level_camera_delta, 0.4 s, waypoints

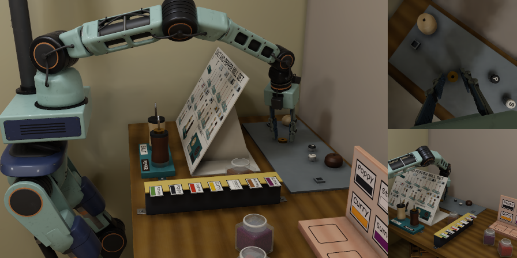R 292 563 1399, 14 96 23, 87 -1 -49, 46. Base. Camera 599, 0 36 93, 100 1 0

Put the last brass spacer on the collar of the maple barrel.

R500503500500500500478 B500500500
